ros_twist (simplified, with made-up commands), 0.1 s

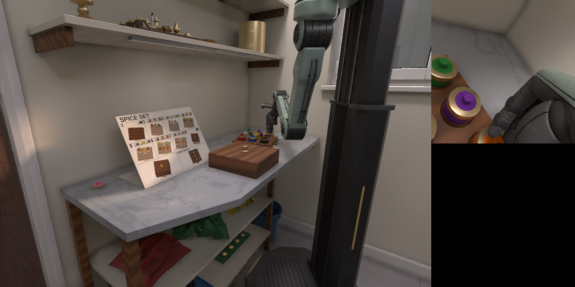R 109 -576 76, 1 -1 -100, 3 -100 1, 6, tips 18 39 149, 31 63 151, 7 64 149, -14 52 67. Base. Camera 383 941 402, 6 -96 -27, -100 -6 0

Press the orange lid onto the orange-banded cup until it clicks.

twist: {linear: {x: 0.001, y: 0.000, z: 0.031}, angular: {x: 0.00, y: 0.00, z: 0.00}}
gripper: {position: 0.008}
thumb: {thumb_x: 0.000, thumb_y: 0.000, thumb_z: 0.000}
index: {index_x: 0.000, index_y: 0.015, index_z: 0.001}
middle: {middle_x: 0.000, middle_y: 0.000, middle_z: 0.000}
ring: {ring_x: 0.000, ring_y: 0.000, ring_z: 0.000}
cmd_vel: {linear: {x: 0.000, y: 0.000}, angular: {z: 0.00}}
